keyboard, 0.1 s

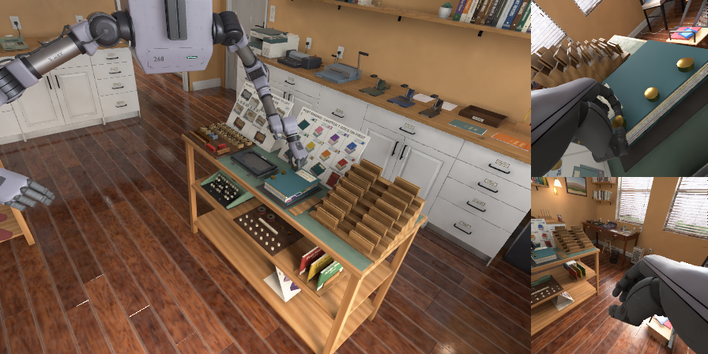R -547 559 651, 33 85 41, 90 -15 -42, 14, tips 15 32 125, 22 62 125, 5 61 126, -11 40 66, -27 37 60. L 211 815 1280, 0 100 0, -54 0 84, 7, tips 15 -30 108, 22 -60 109, 5 -44 64, -12 -41 57, -28 -39 51. Base. Camera 867, 5 56 82, 100 -8 0

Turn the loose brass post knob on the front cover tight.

R> x1 L> e6 x7
